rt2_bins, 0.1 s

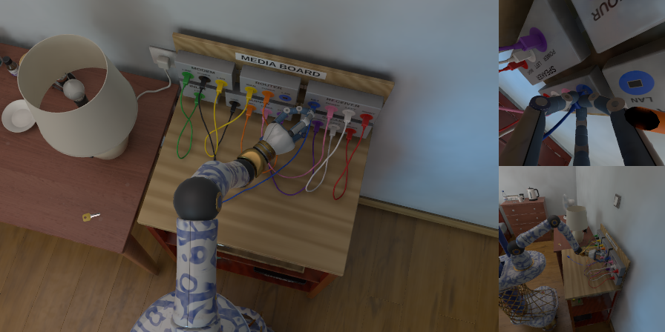R 718 -184 945, 78 -63 -2, 32 38 87, 5, tips 0 -14 146, 3 1 141, -13 7 145. Base. Camera 92 -105 2248, 33 4 -94, 12 -99 0

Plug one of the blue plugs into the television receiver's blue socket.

0 129 128 128 128 128 128 255 128 128 128 128 128 128 128 128 128 128 128 128
